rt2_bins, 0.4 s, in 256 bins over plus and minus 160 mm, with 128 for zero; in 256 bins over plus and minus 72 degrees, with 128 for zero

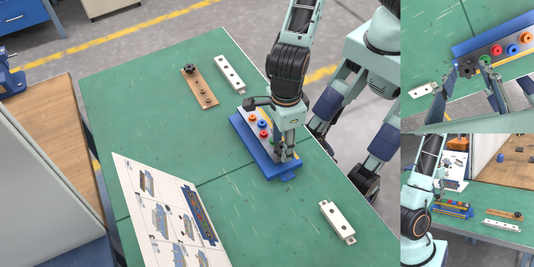R 524 47 103, 0 0 -100, -39 -92 0, 54. Camera 927 397 841, -28 -56 -78, -79 59 -13

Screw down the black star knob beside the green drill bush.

0 128 128 128 128 128 128 251
